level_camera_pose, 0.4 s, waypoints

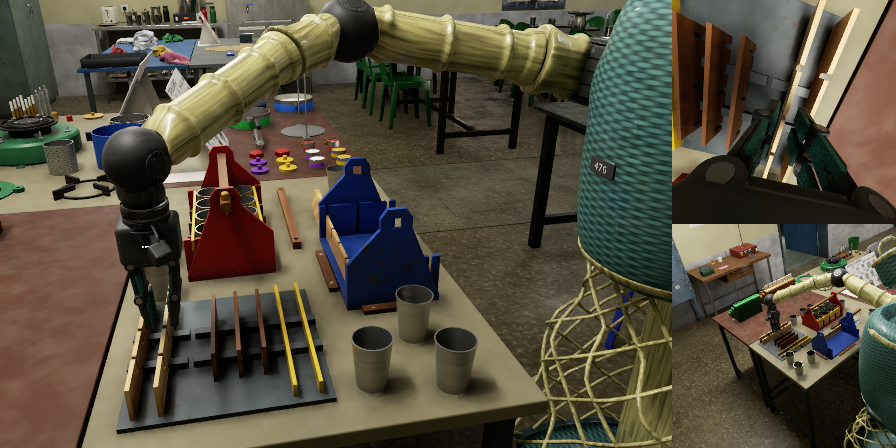R -264 447 702, 0 100 1, -98 0 -20, 22. Base. Camera 1337, -1 41 91, 100 1 0
R434612425500600501402500480022 B500500500

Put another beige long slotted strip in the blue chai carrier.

R434620425501600500402501480021
